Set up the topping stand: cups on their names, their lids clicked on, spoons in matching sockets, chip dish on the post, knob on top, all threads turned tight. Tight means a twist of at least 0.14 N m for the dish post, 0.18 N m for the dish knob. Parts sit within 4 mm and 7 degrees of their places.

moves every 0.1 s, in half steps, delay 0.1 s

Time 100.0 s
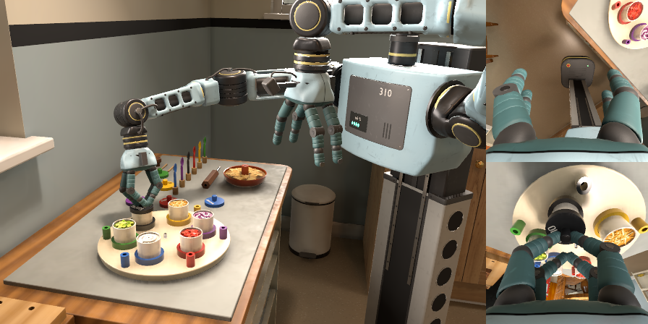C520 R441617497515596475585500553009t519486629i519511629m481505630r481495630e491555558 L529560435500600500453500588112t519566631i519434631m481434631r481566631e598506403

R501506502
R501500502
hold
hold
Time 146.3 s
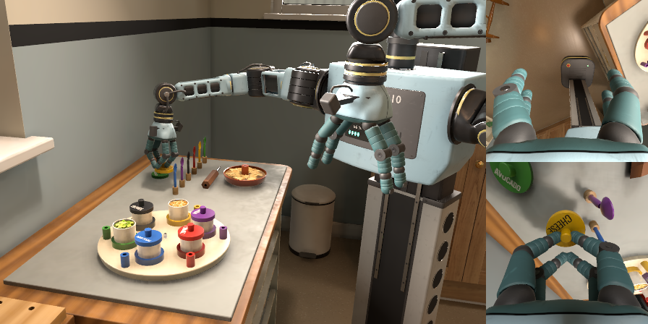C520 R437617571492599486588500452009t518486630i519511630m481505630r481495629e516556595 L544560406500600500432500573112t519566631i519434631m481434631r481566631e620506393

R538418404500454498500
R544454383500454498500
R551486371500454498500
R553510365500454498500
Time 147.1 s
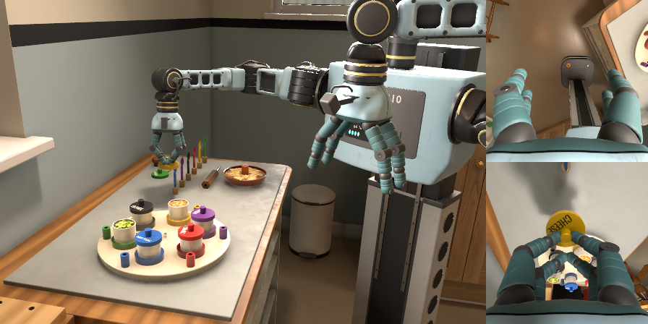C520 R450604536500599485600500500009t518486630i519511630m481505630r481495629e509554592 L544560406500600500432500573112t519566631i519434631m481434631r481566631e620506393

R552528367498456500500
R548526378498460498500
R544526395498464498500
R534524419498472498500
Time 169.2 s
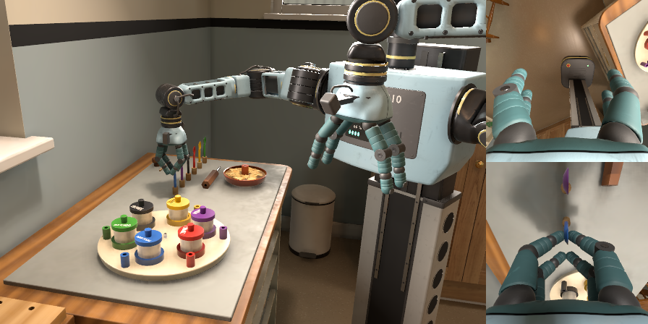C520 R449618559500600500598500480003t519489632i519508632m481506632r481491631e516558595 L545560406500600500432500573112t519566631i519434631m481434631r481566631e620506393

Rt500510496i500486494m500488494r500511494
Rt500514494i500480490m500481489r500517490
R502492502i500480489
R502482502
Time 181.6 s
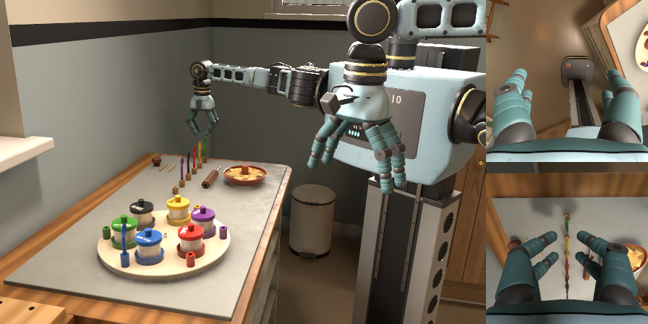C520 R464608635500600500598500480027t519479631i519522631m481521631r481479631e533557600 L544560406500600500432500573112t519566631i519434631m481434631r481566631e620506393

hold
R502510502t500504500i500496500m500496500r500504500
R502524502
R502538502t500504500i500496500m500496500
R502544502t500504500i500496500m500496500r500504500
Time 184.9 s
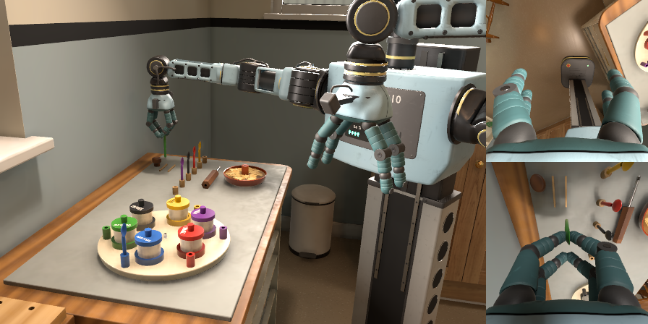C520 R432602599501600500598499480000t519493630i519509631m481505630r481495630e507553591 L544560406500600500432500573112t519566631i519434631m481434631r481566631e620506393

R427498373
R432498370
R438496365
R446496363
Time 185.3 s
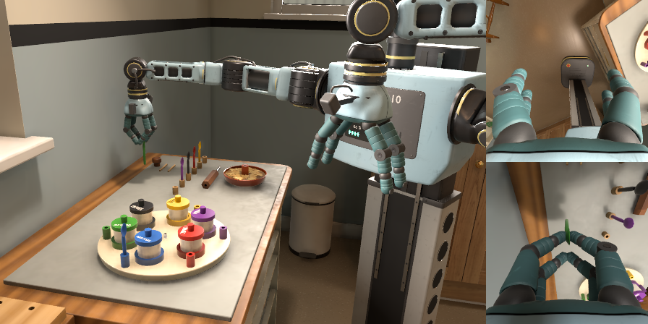C520 R419602579501600500598499480000t519493630i519509631m481505630r481495630e495550582 L544560406500600500432500573112t519566631i519434631m481434631r481566631e620506393

R455496360
R465496356
R476498354
R488496352e466490433
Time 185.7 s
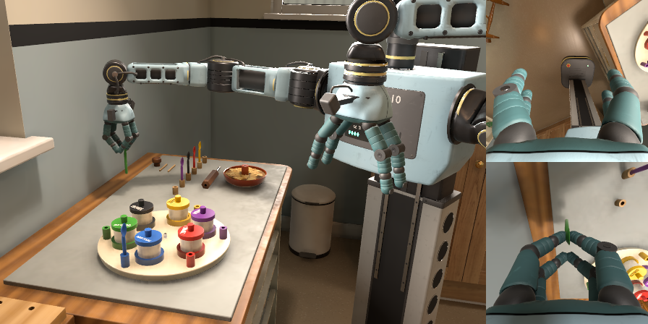C520 R410602556501600500598499479000t519493630i519509631m481505630r481495630e485549570 L544560406500600500432500573112t519566631i519434631m481434631r481566631e620506393

R500498352e471488438
R511496352
R521496354
R527496353
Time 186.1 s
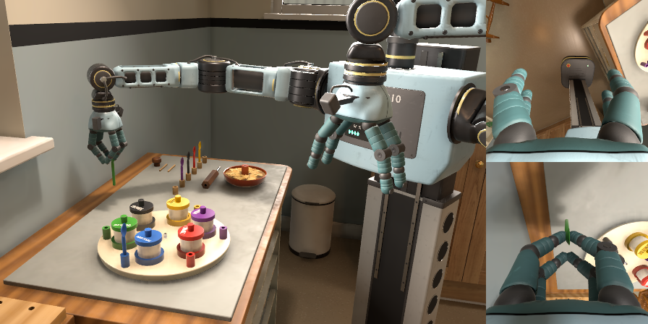C520 R409602532500600500598500479000t519493630i519509631m481505630r481495630e480547560 L544560406500600500432500573112t519566631i519434631m481434631r481566631e620505393

R531496354
R533498354
R536498356
R536498360
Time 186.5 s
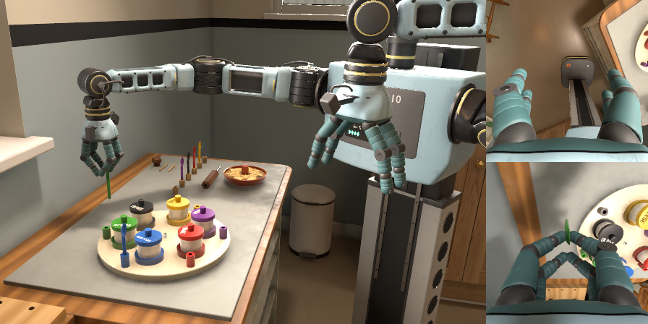C520 R413601508500600500598500479000t519493630i519509631m481505630r481495630e477547550 L544560406500600500432500573112t519566631i519434631m481434631r481566631e620505393

R534500370
R529502387
R523508413
R516512440
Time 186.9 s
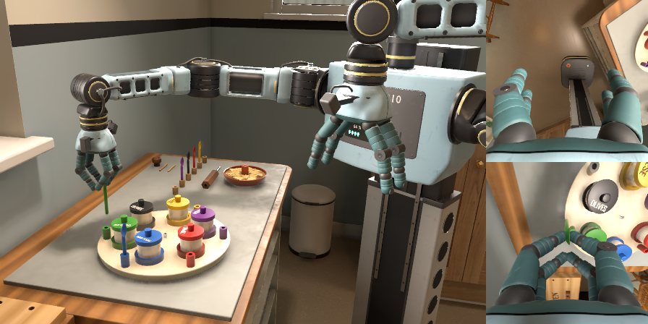C520 R418602486500600500598500480000t519493630i519509631m481505630r481495630e475547537 L544560406500600500432500573112t519566631i519434631m481434631r481566631e620505393

R510512466
R505510485
hold
hold
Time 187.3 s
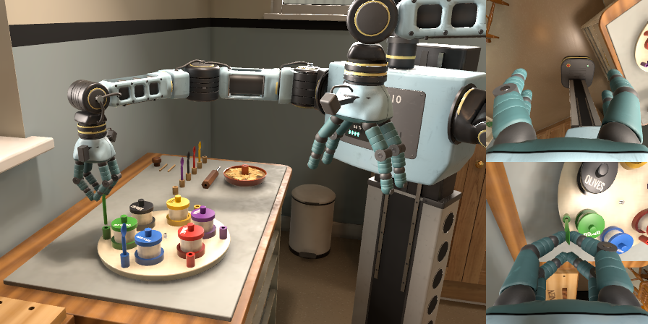C520 R419604478500600500598500479000t519493630i519509631m481505630r481495630e475547532 L545560406500600500432500573112t519566631i519434631m481434631r481566631e620505393

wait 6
R504498501
hold
hold
hold
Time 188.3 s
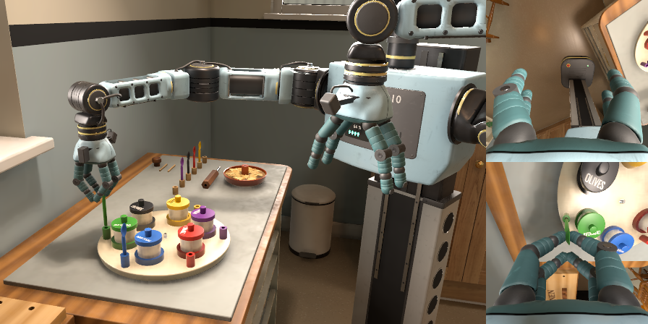C520 R419604478500600500598500480000t519493630i519509631m481505630r481495630e475548532 L545560406500600500432500573112t519566631i519434631m481434631r481566631e620505393

R503500504
R503504506
R503510506
R503512504
R502512502
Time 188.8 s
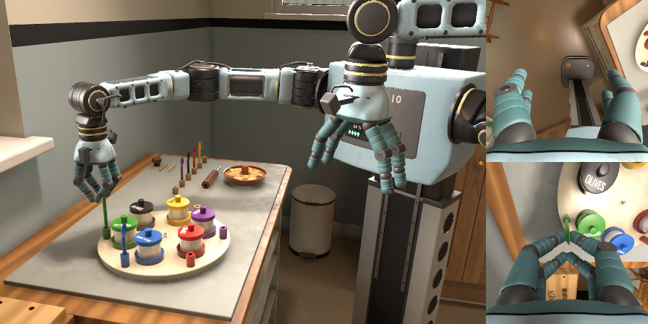C520 R419605479500600500598500480000t519493630i519509631m481505630r481495630e475548532 L545560406500600500432500573112t519566631i519434631m481434631r481566631e620505393

R504512499
R504508499
hold
hold
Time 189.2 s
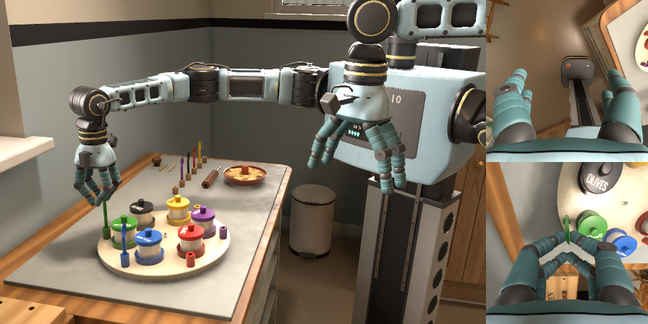C520 R419607479500600500598500480000t519493630i519509631m481505630r481495630e475549532 L544560406500600500432500573112t519566631i519434631m481434631r481566631e620505393

hold
R502510502
R502522502
R502530502
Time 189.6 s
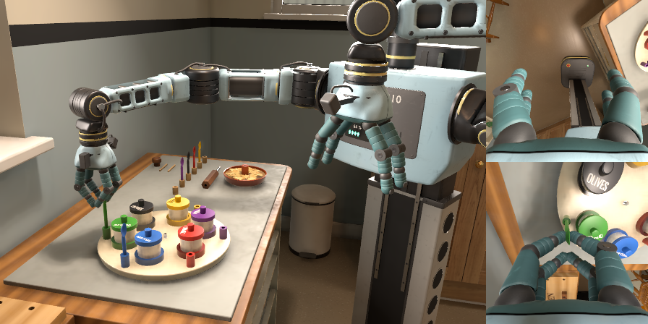C520 R419608479500600500598500480000t519493630i519509631m481505630r481495630e475549532 L545560406500600500432500573112t519566631i519434631m481434631r481566631e620505393

R504528499
R504518501
hold
R502502502
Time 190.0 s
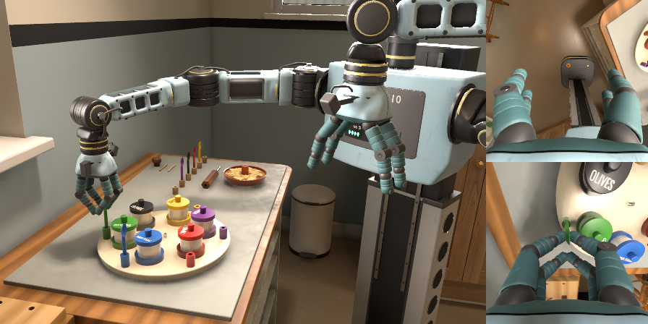C520 R419613479500600500598500480000t519493630i519509631m481505630r481495630e475551532 L544560406500600500432500573112t519566631i519434631m481434631r481566631e620505393

hold
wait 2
R504498499500498500500t500506498i500490496m500491496r500508496
Rt500500501i500501500m500499500r500499500
Rt500498500i500502500m500502500r500498500
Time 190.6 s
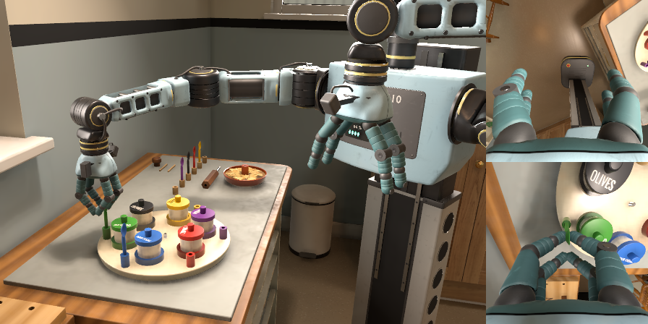C520 R419613479500600500598500480000t519493631i519509631m481506630r481494630e475551532 L545560406500600500432500573112t519566631i519434631m481434631r481566631e620505393

Rt500496500i500504500m500504500r500496500
Rt500489499i500510500m500511500r500490500
R502496502t500488500i500511500m500512501r500489501
R502484502t500491500i500507500
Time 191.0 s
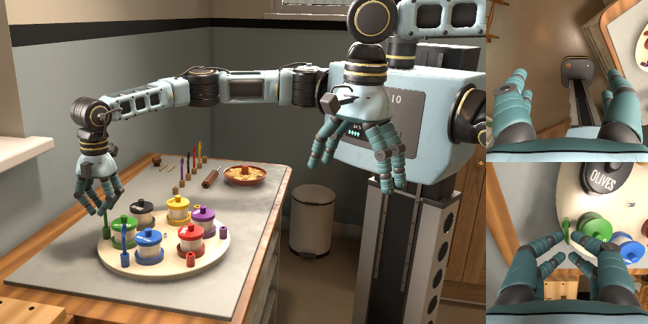C520 R420613479500600500598499480013t519486631i519515631m481512630r481488630e475551532 L544560406500600500432500573112t519566631i519434631m481434631r481566631e620505393

R502468502r500494500
R502448500t500499500m500503500r500497500
R502434500
R504436499
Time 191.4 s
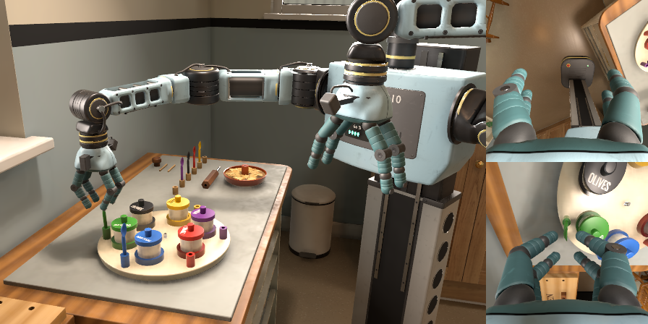C520 R419608479500600500598500480025t519480631i519520631m481519631r481481631e475550532 L544560406500600500432500573112t519566631i519434631m481434631r481566631e620505393

R504448501
R504468501
hold
hold
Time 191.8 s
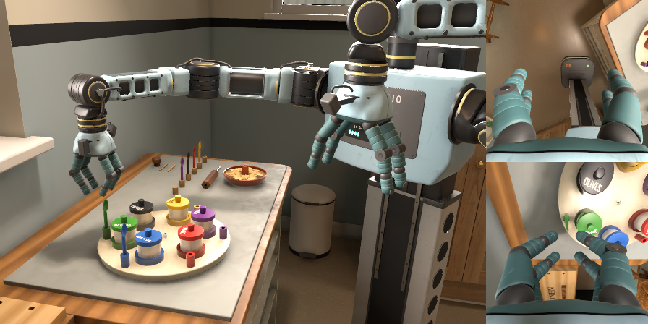C520 R419600479500600500598500480025t519480631i519520631m481520631r481480631e475546532 L545560406500600500432500573112t519566631i519434631m481434631r481566631e620505393

hold
hold
hold
B498503493
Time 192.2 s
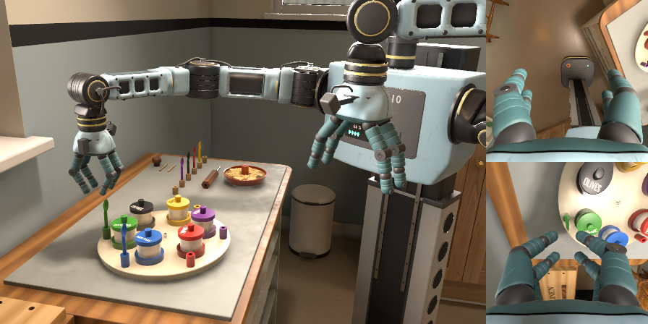C520 R419600479500600500598500480025t519480631i519520631m481520631r481480631e475546532 L544560406500600500432500573112t519566631i519434631m481434631r481566631e620505393

B493509478
B487517460
B483523447
R509492502500498502500 B481526441
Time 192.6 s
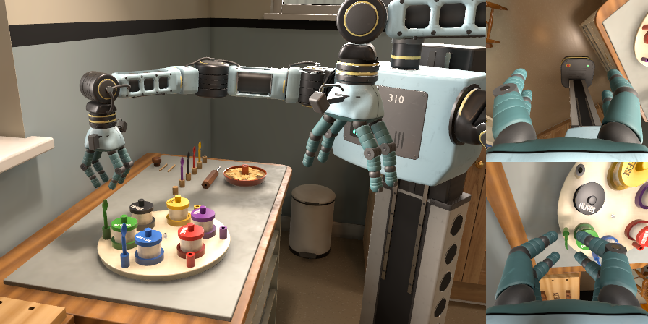C520 R424600493501600500596499472025t519480631i519520631m481520631r481480631e482546539 L542561409501600500439500579112t519566631i519434631m481434631r481566631e618505391

B482525442
B485521451
B489514466
B495506484
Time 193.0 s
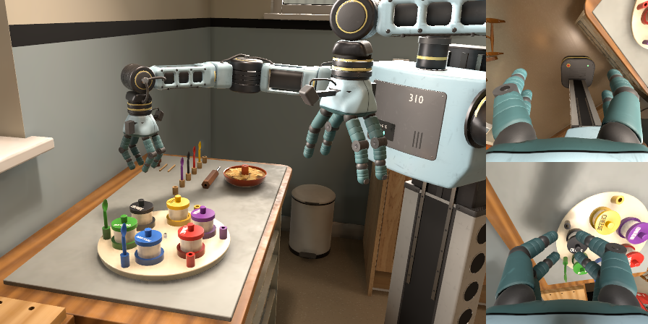C520 R438599517500600500591500458025t519480631i519520631m481520631r481480631e502546555 L542560416500600500452500588112t519566631i519434631m481434631r481566631e612505386

hold
hold
hold
hold
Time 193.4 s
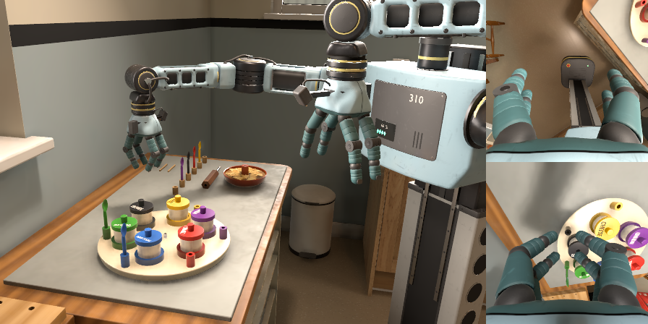C520 R438600520500600500590500457025t519480631i519520631m481520631r481480631e506546557 L540561417501600500453500588112t519566631i519434631m481434631r481566631e610506386

hold
hold
hold
R502500499
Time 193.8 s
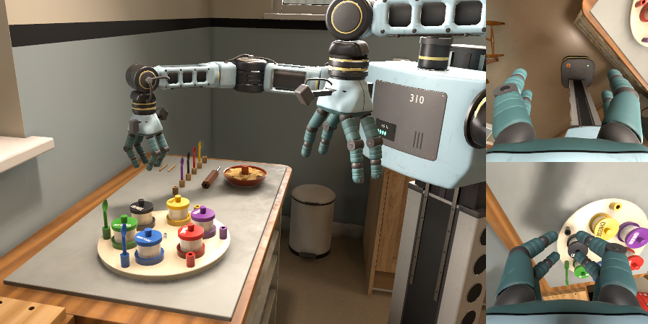C520 R438599520500600500590500457025t519480631i519520631m481520631r481480631e506546557 L541560417500600500453500588112t519566631i519434631m481434631r481566631e611505386

hold
hold
R504488505t500499500i500501500m500502500r500498500
R507478510500498500500
R510474531500496500500
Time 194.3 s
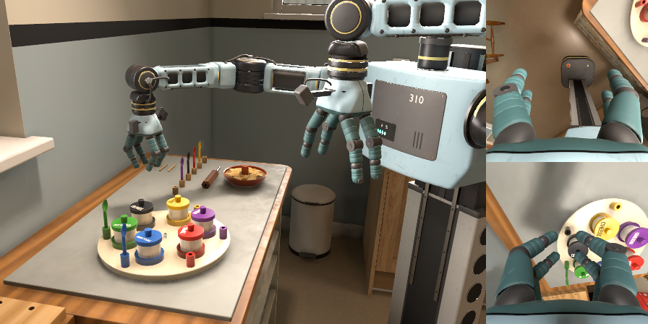C520 R438599520500600500590500457025t519480631i519520631m481520631r481480631e506546557 L541560417500600500453500588112t519566631i519434631m481434631r481566631e611505386

R517474556500492500500
R524482586500490500500
R530488607500488500500
R533494624500486500500
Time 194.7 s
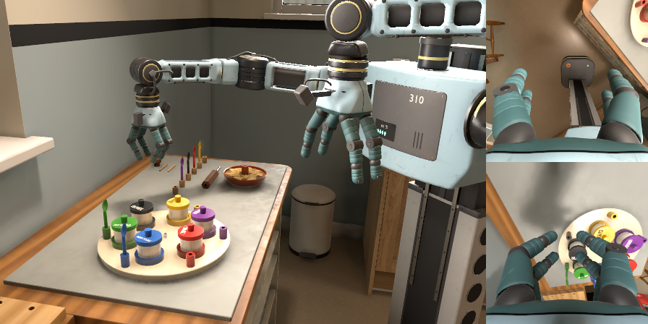C520 R440596527500600500592500460026t519479631i519521631m481522631r481479631e508545564 L541560417500600500453500588112t519566631i519434631m481434631r481566631e611505386

R537500633500484500500
R537504637500484500500
R537508637500484500500
R537518633502484499500
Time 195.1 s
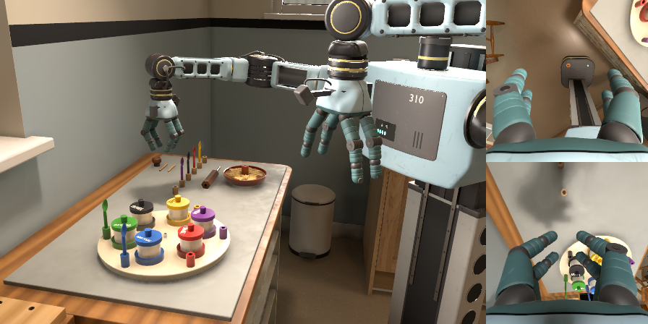C520 R445596548499600500595500468027t519479631i519521631m481522631r481479631e516546579 L541560417500600500453500588112t519566631i519434631m481434631r481566631e611505386

R535528623502484499500
R528542599502486499500
R520550572500490500500
R513548542500492500500
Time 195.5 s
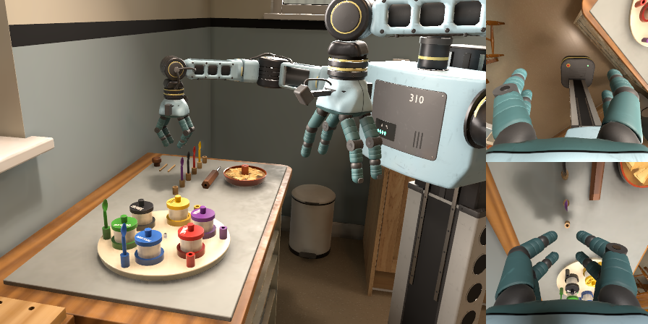C520 R450600569500600500597500476027t519479631i519521631m481522631r481479631e524548589 L541560417500600500453500588112t519566631i519434631m481434631r481566631e611506386

R507540521
R506526508
R503514503
hold
